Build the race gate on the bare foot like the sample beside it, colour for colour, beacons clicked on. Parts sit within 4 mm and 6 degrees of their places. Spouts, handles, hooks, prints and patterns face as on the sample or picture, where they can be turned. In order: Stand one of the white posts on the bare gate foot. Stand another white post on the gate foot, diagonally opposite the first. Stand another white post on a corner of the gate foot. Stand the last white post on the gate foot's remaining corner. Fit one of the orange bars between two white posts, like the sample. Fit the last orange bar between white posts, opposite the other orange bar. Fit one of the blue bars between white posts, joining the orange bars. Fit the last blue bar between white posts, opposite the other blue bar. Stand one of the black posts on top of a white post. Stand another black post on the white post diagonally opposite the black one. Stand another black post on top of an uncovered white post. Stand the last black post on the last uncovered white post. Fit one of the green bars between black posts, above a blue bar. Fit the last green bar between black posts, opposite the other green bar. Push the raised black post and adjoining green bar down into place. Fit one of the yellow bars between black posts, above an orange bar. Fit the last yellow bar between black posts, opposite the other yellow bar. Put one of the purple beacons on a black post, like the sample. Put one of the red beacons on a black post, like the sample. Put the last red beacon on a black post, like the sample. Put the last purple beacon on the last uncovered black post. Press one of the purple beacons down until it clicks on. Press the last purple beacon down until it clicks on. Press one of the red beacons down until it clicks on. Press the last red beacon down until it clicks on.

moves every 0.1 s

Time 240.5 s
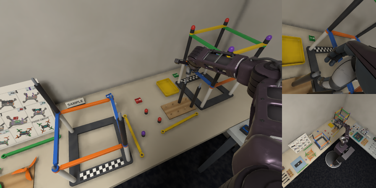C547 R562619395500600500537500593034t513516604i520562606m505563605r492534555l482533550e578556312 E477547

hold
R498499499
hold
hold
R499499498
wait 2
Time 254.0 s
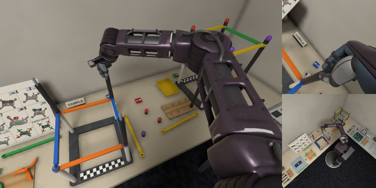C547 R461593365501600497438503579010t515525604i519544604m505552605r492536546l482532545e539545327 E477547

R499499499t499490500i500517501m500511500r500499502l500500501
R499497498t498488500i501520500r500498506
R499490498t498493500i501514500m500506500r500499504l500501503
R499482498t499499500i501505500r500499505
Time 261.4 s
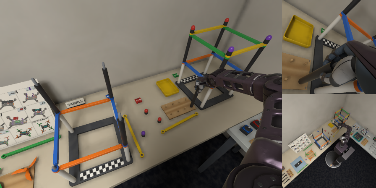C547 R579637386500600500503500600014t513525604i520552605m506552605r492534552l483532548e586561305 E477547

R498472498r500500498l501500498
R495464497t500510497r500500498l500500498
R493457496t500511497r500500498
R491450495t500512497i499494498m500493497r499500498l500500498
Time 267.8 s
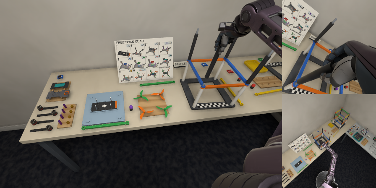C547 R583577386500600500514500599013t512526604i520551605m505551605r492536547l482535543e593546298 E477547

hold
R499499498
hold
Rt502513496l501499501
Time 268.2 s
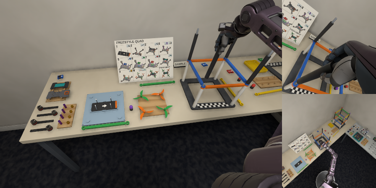C547 R583577386500600500514500599013t512526604i520551605m505551605r492536547l482535543e593546298 E477547

hold
hold
Rl501499501
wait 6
R499505499501500499500
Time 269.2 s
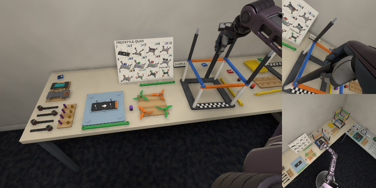C547 R583577386500600500514500599013t512526604i520551605m505551605r492536547l483533544e593546298 E477547

R499512499
R499518498501500499500
R499518498501500499500
R499517498501500498500
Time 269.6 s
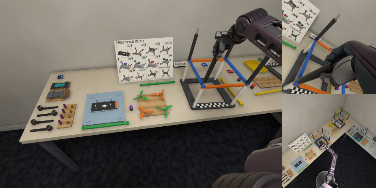C547 R583584386502600501514499599013t512526604i520551605m505551605r492536547l483533544e594548297 E477547

R499514498
R499508498501500499500
hold
hold
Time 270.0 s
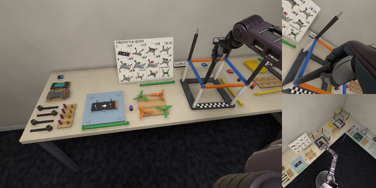C547 R584587386503600502514497599013t512526604i520551605m505551605r492536547l483533544e595549296 E477547

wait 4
R499500499
R499501499
hold
R499501499
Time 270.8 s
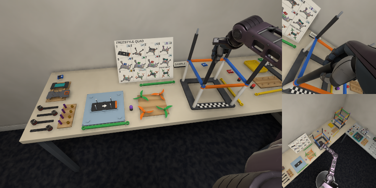C547 R584588386503600502514497599013t512526604i520551605m505551605r492536547l483533544e595549296 E477547

hold
R499501499
R499501499
R499502499
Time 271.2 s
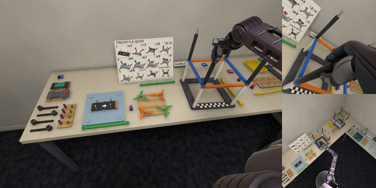C547 R584588386503600502514497599013t512526604i520551605m505551605r492536547l483533544e595549296 E477547

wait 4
R499501499
hold
R499502499
hold
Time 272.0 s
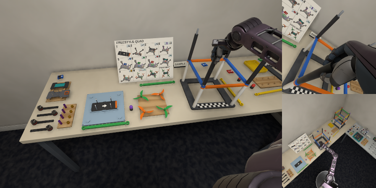C547 R584589386503600502514497599013t512526604i520551604m505551605r492536547l483533544e595549296 E477547

R499503500
hold
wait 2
R499502499
R499504499
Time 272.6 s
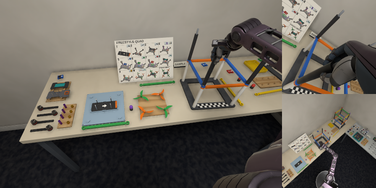C547 R584589386503600502514497599013t512526604i520551604m505551605r492536547l483533544e595549296 E477547

R499506499
R500507499
R500508500
R500509500
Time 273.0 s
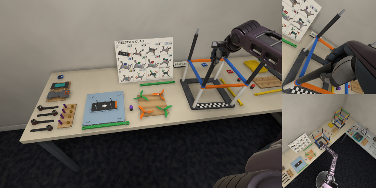C547 R584591386503600503514497599012t512526604i520551604m505551605r492536547l483533544e595550296 E477547

R499509500
R499509500
R499508499
hold
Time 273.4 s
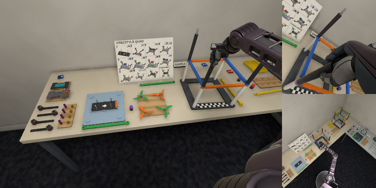C547 R584592386503600503514497599012t512526604i520551604m505551605r492536547l483533544e595550297 E477547

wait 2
R500504500
R500502500
R500502501
R500503502
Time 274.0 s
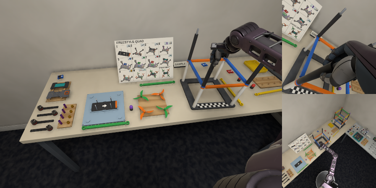C547 R584592386503600503514497599012t512526604i520551604m505551605r492536547l483533544e595550296 E477547

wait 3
R500502499t501507498i499497499m500497499l500499501
R499501499t500501500i500499500m500499500l500500501
R499500500t500498500i500502500m500502500l500501500
R499500500t500496500i500504500m500504500l500501500
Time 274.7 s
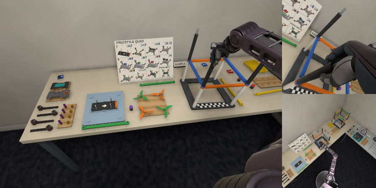C547 R584592387503600502514497599016t512524604i520552605m505552605r492536547l482534545e594550297 E477547

Rt500496500i500505500m500505500
R499497499
R499492499m500504500r500500501l500500501
R499486499i500502500r500497503
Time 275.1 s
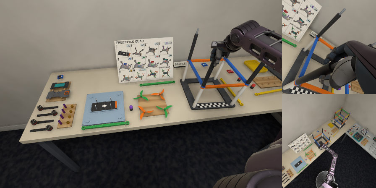C547 R584591386503600502514498599023t512521604i520556605m505557605r492536547l482534545e594550296 E477547

R499480499t501499500r500498505l500500501
R499478499i500502500r500499503l500500501
R499485499m501501500r500500502l500500501
R499495499r500501503l500500501
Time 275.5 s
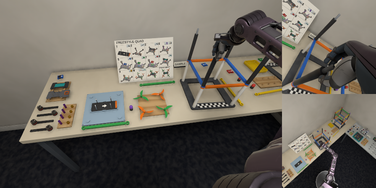C547 R584584387503600502514497599026t513520604i520558605m505559605r492534551l481534546e594548297 E477547

R499506499l500500501
R499513499r500500503l500500501
R499511499l500500501
Rl500500501
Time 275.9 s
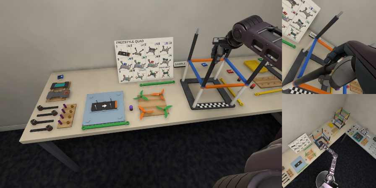C547 R584588387503600502514497599026t513520604i520559605m506559605r492534554l481534547e594549297 E477547

Rr500500501l501499503
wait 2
Rt500499500i500502501
Rt500493501i500509502m500505501r500499504l500500501
Rt500482502i499520502m499515502r499499520l501497511
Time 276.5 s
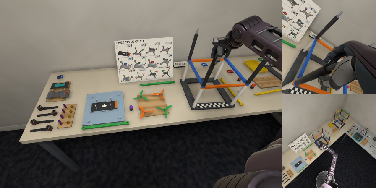C547 R584588387503600502514497599034t512516605i520564606m506562605r492533557l482533551e594549297 E477547

Rt500474500i498523500m498524501r497523543l499508532
Rt500476498i498521498m498525500r497551542l496535540
Ri498513497m498517498r499553527l492552527
Rr500533507l495545507
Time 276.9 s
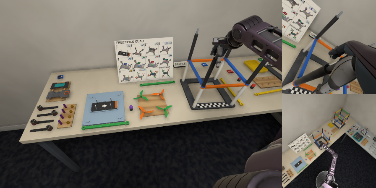C547 R584588387503600502514497599081t512491604i518588605m503588606r489580604l477570593e594549297 E477547

Rr501514499
Rm500501500r500507499l500511495
R499493499t500511501i500488501m500488500r500492499l500488502
R498482498r500490499l500488503
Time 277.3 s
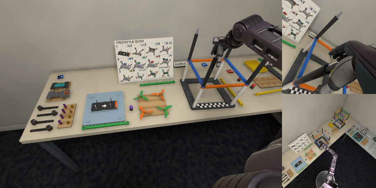C547 R584586386503600502514497599076t512495604i517583606m503584605r490583603l477577590e594549297 E477547

R493469498t500515501i500487501m500488500l500492503
R486460497t500512500i500489500m500488500r500490499l500493501
R475460495500499501500t500512500i500488500m500488500r500488500l500493500e494487506
R463469493500498501500t500512500i500490500m500488500r500488500l500489500
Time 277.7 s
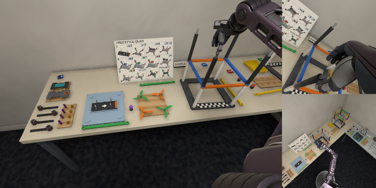C547 R577572385502600502513497599046t512510605i517568606m503569605r490569602l477566592e593546298 E477547

R453485492500497500500t500511500i500489500m500489500r500489500l500497500
R446501491500497500500t500504500i500499500m500499500r500495500l500499500
R444513491499497500500t500502500i500495500m500496500r500496500l500498500
R443521489499497500500m500499500
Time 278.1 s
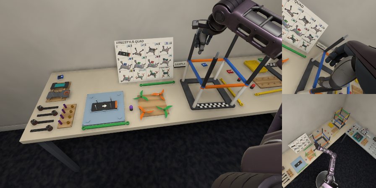C547 R556573382502600502510498600033t512516605i517562606m503562605r490561602l476563592e590544302 E477547

R445525489499497500500t501507499i500493499m500496500
R446527488500497501500t500503500i500498500m500499500e487502513
R448529487500497501500t501509498i500496499m500497499e486501513
R450531486500497501500t500499500i500502500m500499500
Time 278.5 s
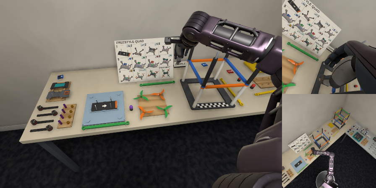C547 R536584378502600502506498600023t513523604i517557605m503559605r490560602l476561592e585545307 E477547

R450533486499497501500
R451534485499497500500
R453535485500497500500
R454536484
